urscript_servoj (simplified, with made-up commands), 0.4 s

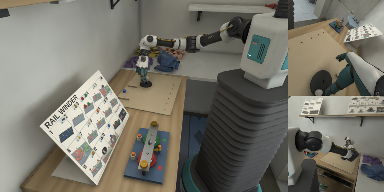R joints 17 59 83 91 -84 -65, 429 -481 85, 1 1 -100, 50 87 1, 96, tips 15 -12 123, 24 106 124, 7 106 126, -10 41 66, -22 39 59. Torso joints 345. Base. Camera 812 557 642, -29 -79 -54, -94 34 0
servoj([0.2881, 1.0292, 1.4404, 1.5953, -1.4724, -1.1385])
rq_move(0)
set_thumb([0.015, -0.012, 0.123])
set_index([0.024, 0.106, 0.124])
set_middle([0.007, 0.106, 0.126])
set_ring([-0.010, 0.041, 0.066])
set_little([-0.022, 0.039, 0.059])
set_torso([0.345])
set_base([0.000, 0.000, 0.0000])

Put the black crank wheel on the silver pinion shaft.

servoj([0.4424, 0.9614, 1.2369, 1.5272, -1.7437, -1.4742])
